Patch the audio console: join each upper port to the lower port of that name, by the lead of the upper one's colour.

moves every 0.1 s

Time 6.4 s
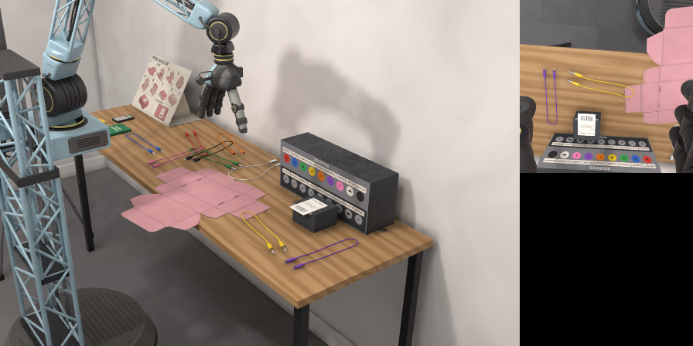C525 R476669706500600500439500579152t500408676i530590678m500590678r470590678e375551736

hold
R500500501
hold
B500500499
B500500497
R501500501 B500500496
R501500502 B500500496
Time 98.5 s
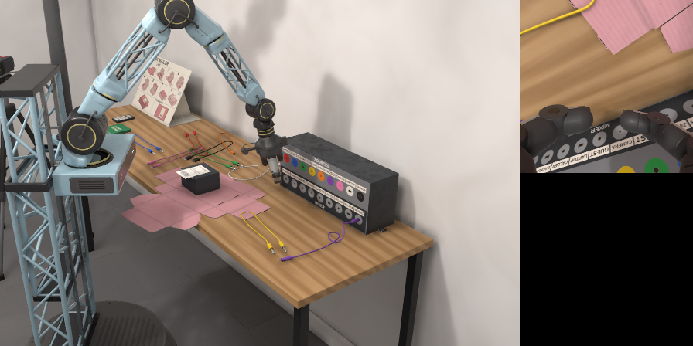C525 R518748766521598504491498600026t500474658i530623659m500524660r470625657e438588736

R468497539501517502500e484492531
R467497539501518502500e483492533
R467497540501519502500
R466497540501519502500
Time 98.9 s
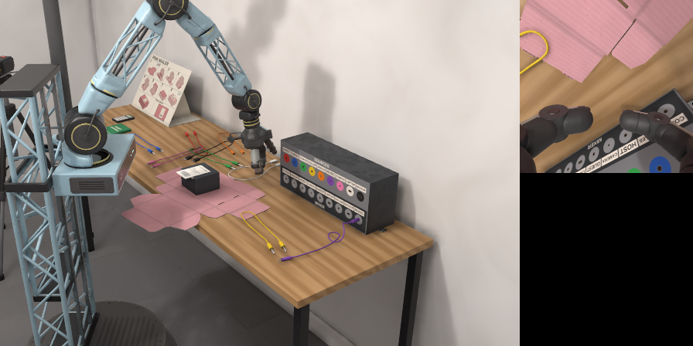C525 R503747784519598500520496598026t500474658i530623659m500524660r470625657e430585750

R467498540502518501500
R469498539502518501500
R471498537501518501500
R481499526500513501500
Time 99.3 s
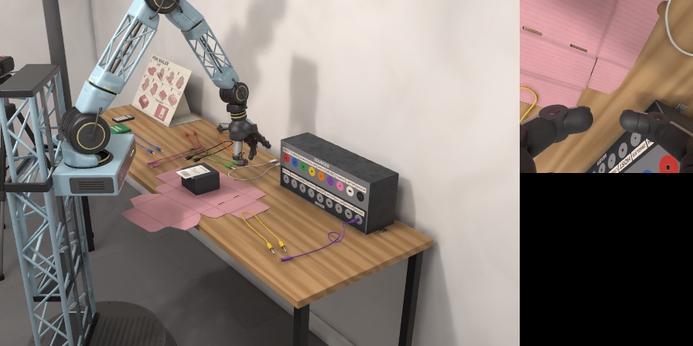C525 R490746799518598497544495590026t500474658i530623659m500524660r470625657e421583764

R492500512500506500500
hold
hold
R492500513500507500500
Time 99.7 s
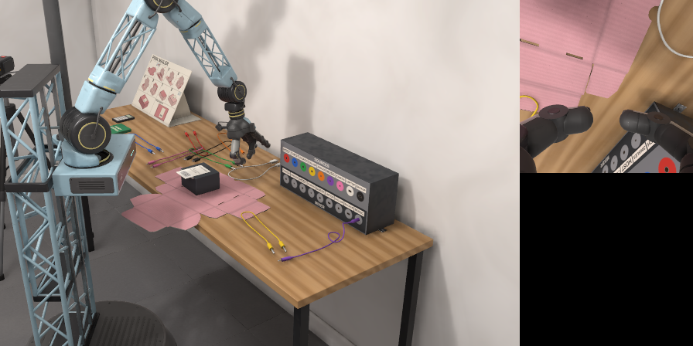C525 R489746800518598496547495588026t500474658i530623659m500524660r470625657e419583767

R485501526500515500500
R480501534500519500500
R481502533500519500500
R483501531500519500500
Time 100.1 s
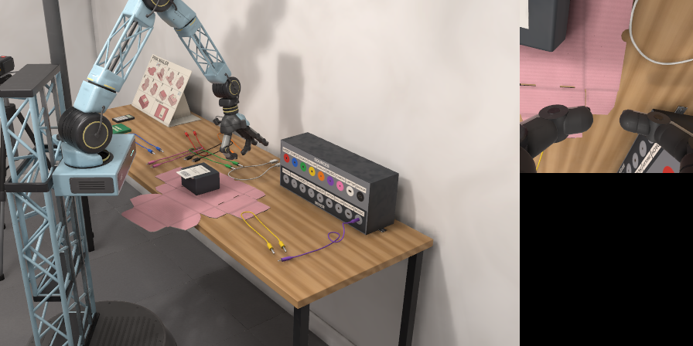C525 R482746813516598492569495572026t500474658i530623659m500524660r470625657e414585778

R482501532500519500500
R482501533500518500500
R482501532500518500500
R482501532500519500500
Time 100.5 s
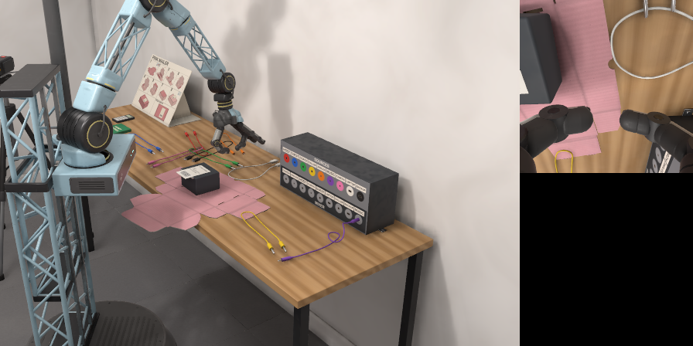C525 R474747826514598487586495551026t500474658i530623659m500524660r470625657e408588789

R482502532500519500500
R482501532501518500500
R482501531501518500500
R482501531500518500500
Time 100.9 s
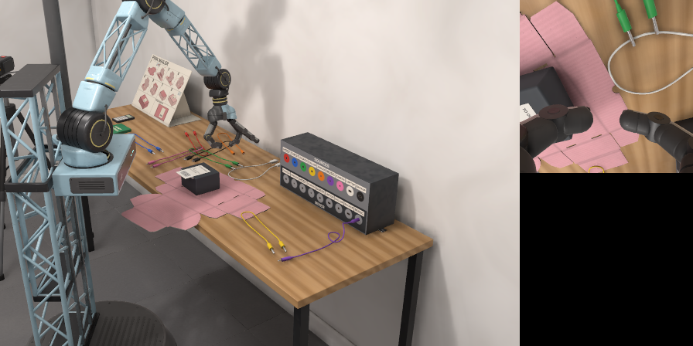C525 R467748839510598485596494526026t500474658i530623659m500524660r470625657e403592798

R482502532500519501500
R482503532500519501500
R483504533500519500500
R482506534499518500500
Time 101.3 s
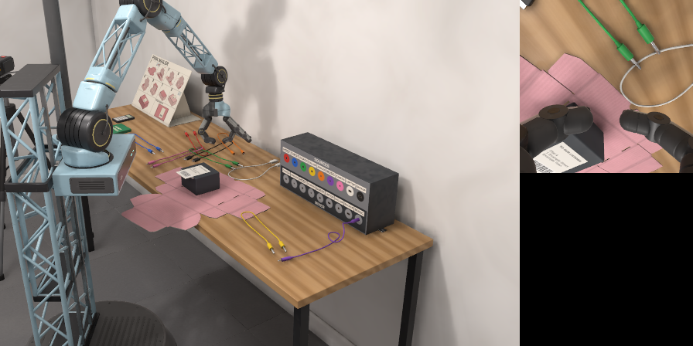C525 R460749851506598483600495502026t500474658i530623659m500524660r470625657e399597807

R483507535499518500500
R484508534498518500500
R483509535498519500500
R482510536499519501500
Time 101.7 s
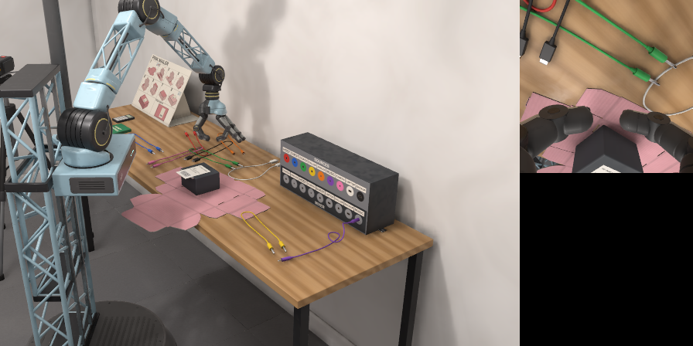C525 R453752865501598479597494476026t500474658i530623659m500524660r470625657e395606817

R483509535499518501500
R483509534499518501500
R483509534499518501500
R485509532499517501500
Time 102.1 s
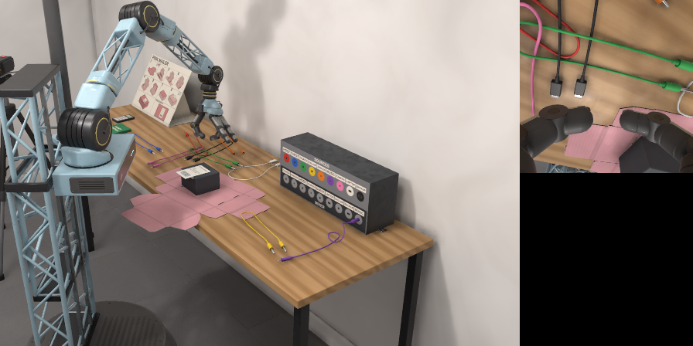C525 R445756882493597477585494448026t500474658i530623659m500524660r470625657e393615826

R488507526499514501500
R491505518500510501500
R494503512500506501500
R497501506500503500500
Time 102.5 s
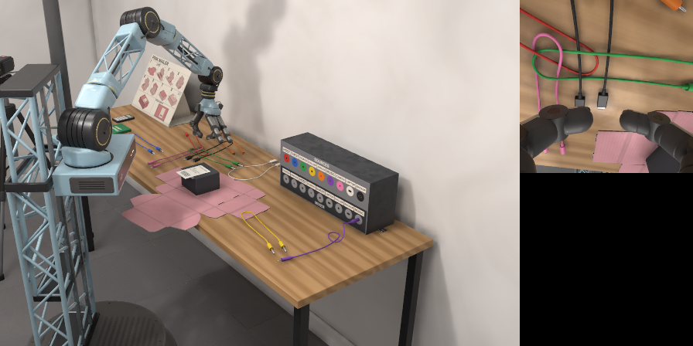C525 R441758889489597477578494438026t500474658i530623659m500524660r470625657e392622830

hold
hold
hold
hold
hold
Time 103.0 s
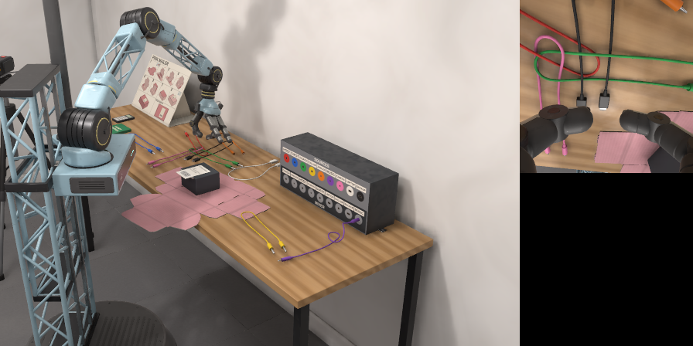C525 R441758889489597478578494437026t500474658i530623659m500524660r470625657e392622830

R495499499500501501500
R490500498498502502500
R483502497497503503500
R479505497496503504500
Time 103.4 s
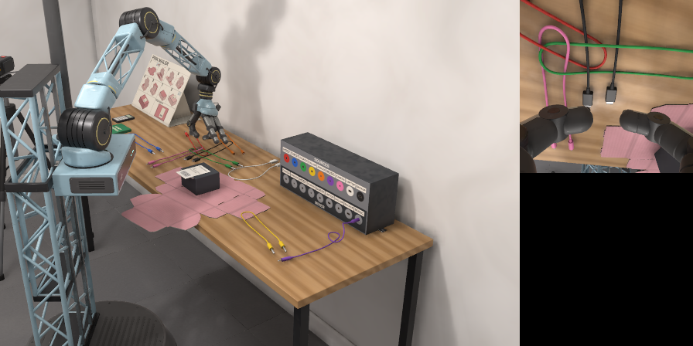C525 R436759888485596475576495435026t500474658i530623659m500524660r470625657e391622831

R477507497495504504500
R478508497495504505500e495511508
R484509497496504504500e497511507
R490508498497502503500e500509505
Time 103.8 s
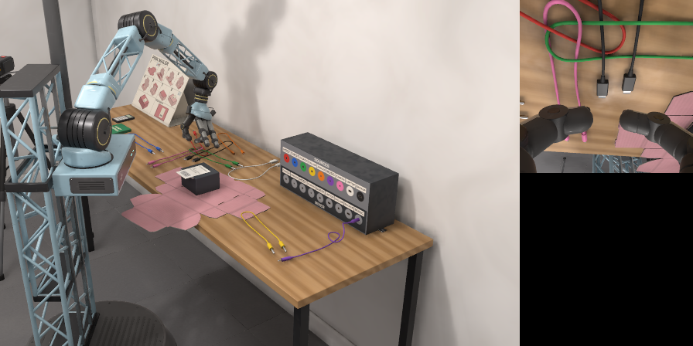C525 R428762887479593470572495431026t500474658i530623659m500524660r470625657e389625833

hold
hold
hold
R504500496
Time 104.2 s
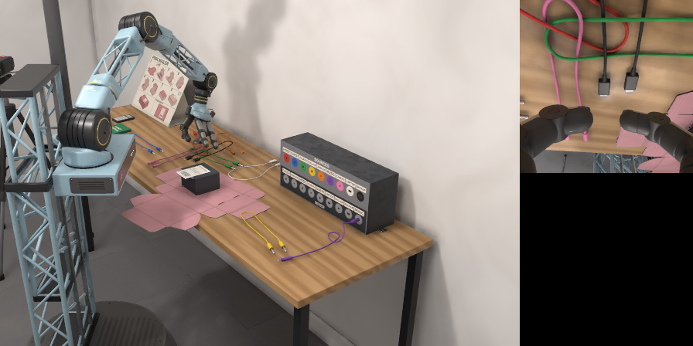C525 R428763887478593470573495431026t500474658i530623659m500524660r470625657e390627834

R509501492
R516503488
R520507486
R517516488
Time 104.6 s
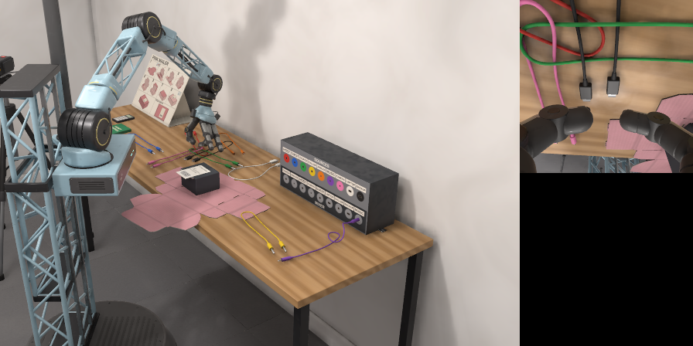C525 R434765882478593470573495431026t500474658i530623659m500524660r470625657e393627833

R510524492
R504528497
R502526499
R500521500
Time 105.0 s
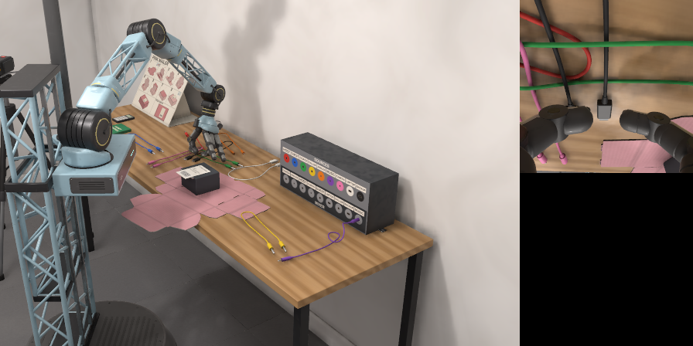C525 R436775881478593469573495431026t500474658i530623659m500524660r470625657e396633835

R499516500
R499511500
R500506500i500503497
R501504499
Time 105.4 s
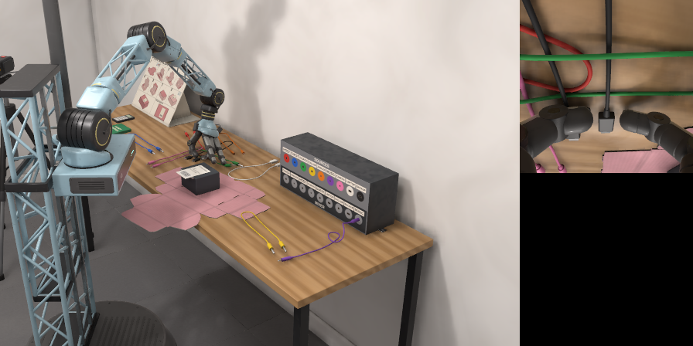C525 R436779881479593469572494431026t500474658i530624658m500524660r470625657e396636837

hold
Ri500502498
Ri500503496
Rt500502500i500501498m500499500
Rt500505500i500501499m500495500
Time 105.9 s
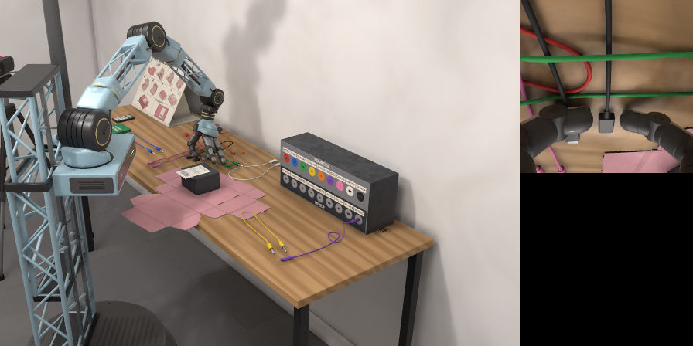C525 R436780881479593469572493431026t500474658i530624658m500524660r470625657e396636837

Ri500501499
Rm500495500
Rt500503500m500495500
Rt500503500m500495500
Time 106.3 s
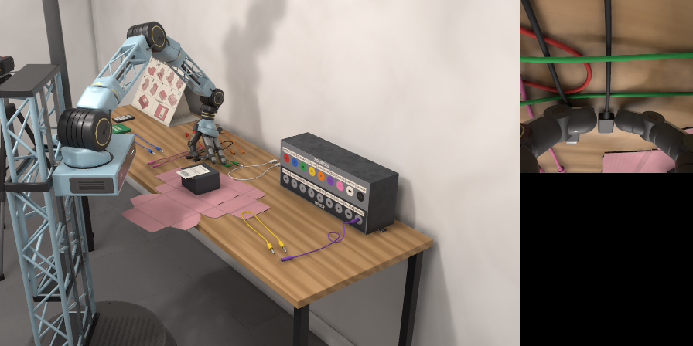C525 R436780881479593469572493431017t500478658i530624658m500519660r470625657e396636837

Rt500503500m500495500
Rt500504500m500495500
Rt500501499m500497499
Rt500503498i500499501m500495497r500498502
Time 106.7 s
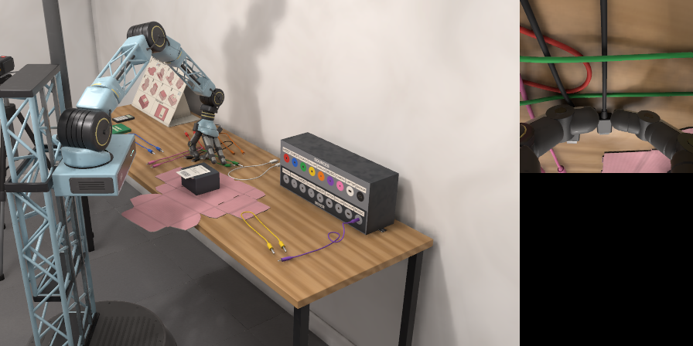C525 R436779881479593469572493431011t500480658i530624658m500515661r470625657e396636837

Ri500497502m500494497r500496503
Rt500504498i500496503r500496504
Ri500495504m500494497r500496503
R500502499t500505498i500495504m500493497r500494505
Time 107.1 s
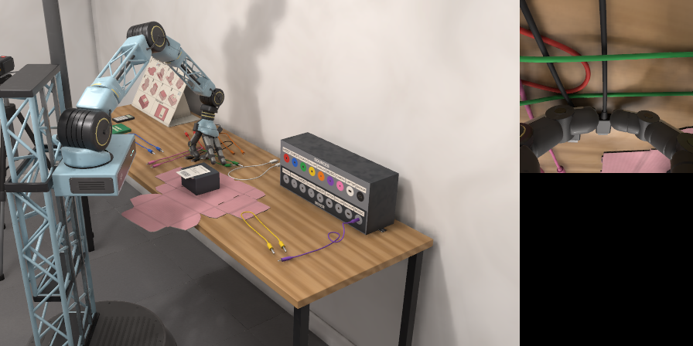C525 R436779881480593469572493431011t500480658i530622659m500514660r470621660e396636837

Ri500495504m500492496r500494505
Rt500506497i500495504m500491496r500493505
hold
Rt500507497i500494505m500490495
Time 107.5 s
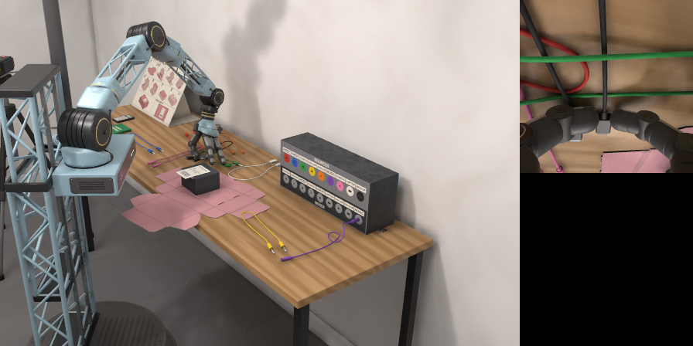C525 R436779881480593469572492431010t500480658i530621660m500514660r470613667e396636837

Rt500508496m500489494r500495503
Ri500493506m500488493r500494504
hold
Rt500509495i500492507m500486492r500494503
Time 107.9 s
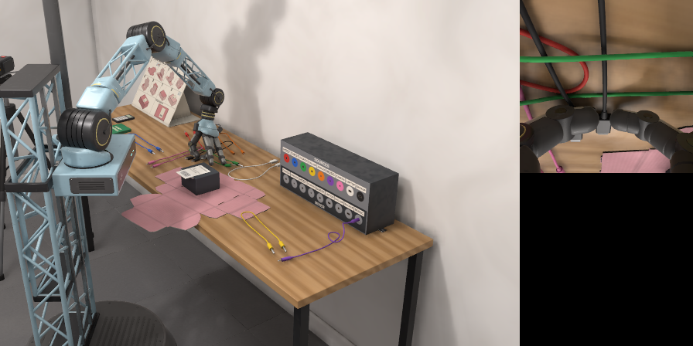C525 R436779881480593469572492431010t500480658i530621660m500514660r470607670e396636837

R498501500
R498499500t500510495i500490508m500485492r500496502
R499496500t500511494m500484491r500496502
R499492499
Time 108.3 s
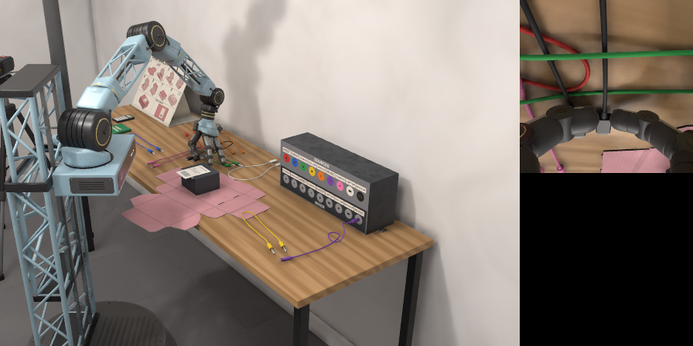C525 R436779881480593469572493431010t500480658i530621661m500514660r470603672e396636837

R499488499t500512494i500490507m500482490r500495502
R499482499
R500479500i500495504m500482489r500496502
R500482500t500513493i500493504m500481489r500497502
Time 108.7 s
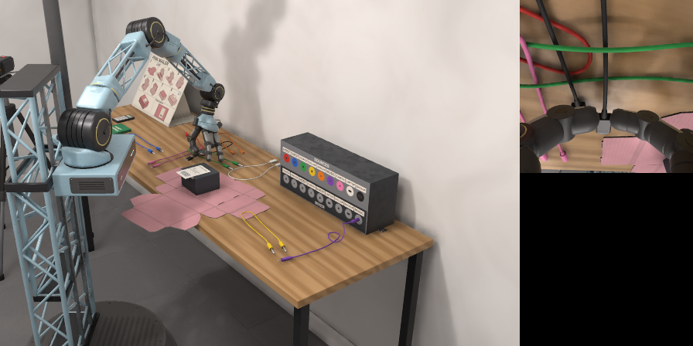C525 R436773881478593469573494431010t500481659i530610669m500514661r470598674e396631834

R501487500
hold
R500497500i500495503
Ri500495503
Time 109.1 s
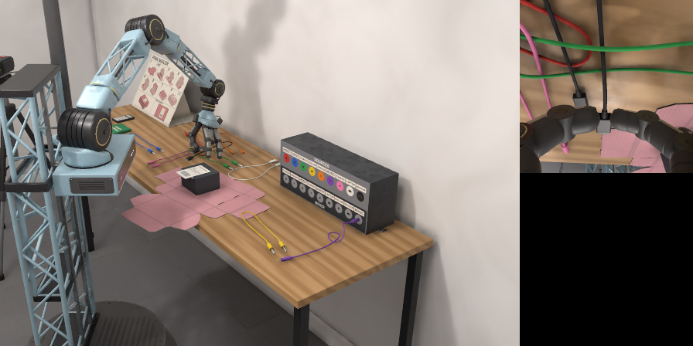C525 R436769881478593470573495431010t500481659i530603673m500514661r470595676e395629833

hold
hold
hold
R496499499t500514491i500501499m500478486
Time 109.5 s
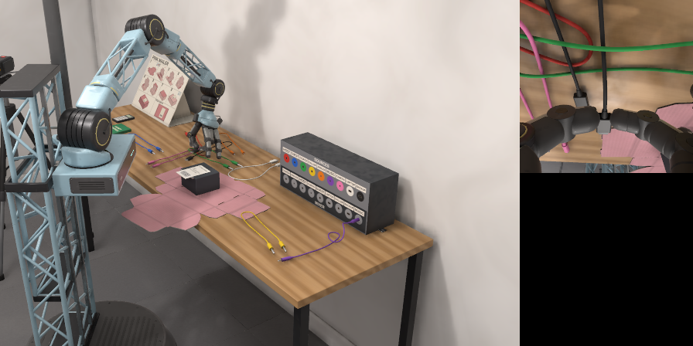C525 R436769881478593470573495431010t500481659i530599675m500514661r470595676e395629833

R491499498500501500500t500517489m500474482r500502499
R483497496500502500500t500518489m500473482
R476496495500503500500i500500499m500472481r500503499
R469495494500503500500t500519488i500499500m500472480
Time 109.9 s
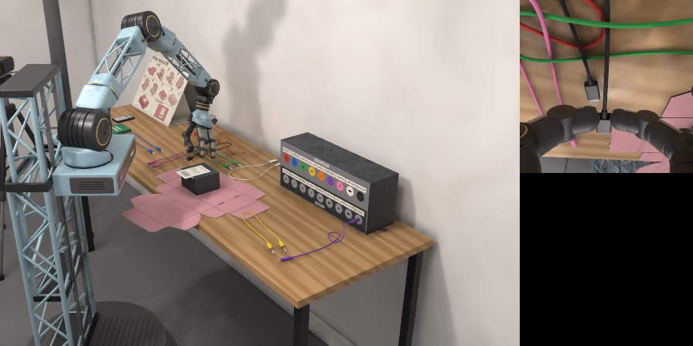C525 R428768879477593470570495429010t500481659i530599674m500514661r470598675e392626833

R465495493500504500500i500498500m500471480
R463494493500504500500t500520487i500499501r500499500
R463494492500504500500i500499501m500470479
R462494493499504500500t500521486i500499501m500470478e478485495
